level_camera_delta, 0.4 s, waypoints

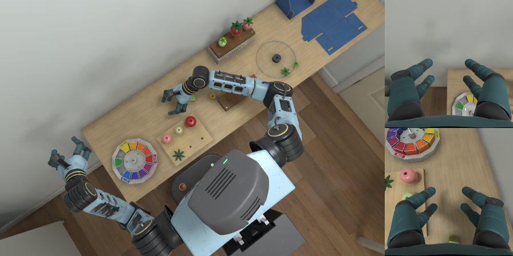R -86 1129 319, -58 76 -31, -47 0 88, 47, tips 19 -32 131, 19 32 131, -19 32 131, -19 -32 131. L -407 890 99, -48 58 66, 81 0 58, 58, tips 19 37 131, 19 -37 131, -19 -37 131, -19 37 131. Base. Camera 1213, 1 98 19, 100 -1 0

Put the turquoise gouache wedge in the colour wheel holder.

R618514618504470495501t500500500i500501500m500499499r500501499 L500500500500500500501t500500500i500500500m500499499r500501499 B500500500
